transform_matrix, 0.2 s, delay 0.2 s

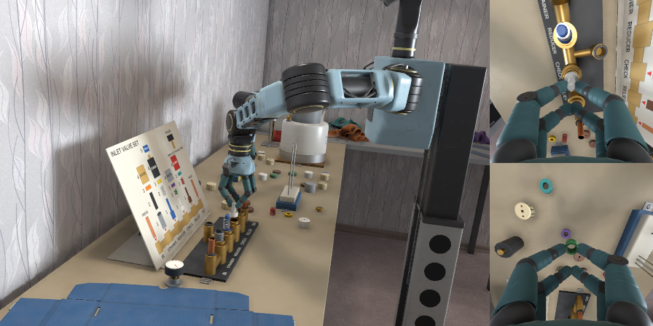R 521 -151 924, -1 0 -100, -99 -17 1, 13, tips 19 -14 130, 19 15 131, -19 6 128, -19 -6 128. L 452 205 915, -1 0 -100, 98 -18 -1, 5, tips 18 11 130, 19 -11 130, -19 -5 128, -19 5 128. Base. Camera 193 1410 1348, 19 -95 -25, -97 -22 7
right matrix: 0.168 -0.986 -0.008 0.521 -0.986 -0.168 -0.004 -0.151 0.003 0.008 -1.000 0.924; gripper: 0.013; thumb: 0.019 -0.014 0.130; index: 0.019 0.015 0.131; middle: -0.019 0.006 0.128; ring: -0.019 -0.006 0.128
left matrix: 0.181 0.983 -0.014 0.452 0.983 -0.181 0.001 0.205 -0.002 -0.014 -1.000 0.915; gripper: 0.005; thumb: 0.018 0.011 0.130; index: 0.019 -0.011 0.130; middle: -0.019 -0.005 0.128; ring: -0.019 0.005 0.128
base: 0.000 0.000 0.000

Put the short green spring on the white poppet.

right matrix: 0.168 -0.986 0.001 0.551 -0.986 -0.168 0.000 -0.084 0.000 -0.001 -1.000 0.934; gripper: 0.000; thumb: 0.019 -0.006 0.127; index: 0.019 0.001 0.125; middle: -0.019 0.003 0.126; ring: -0.019 -0.002 0.126
left matrix: 0.181 0.983 -0.015 0.452 0.983 -0.181 0.001 0.206 -0.002 -0.014 -1.000 0.915; gripper: 0.000; thumb: 0.018 -0.008 0.120; index: 0.020 0.020 0.110; middle: -0.019 0.020 0.111; ring: -0.019 -0.020 0.111
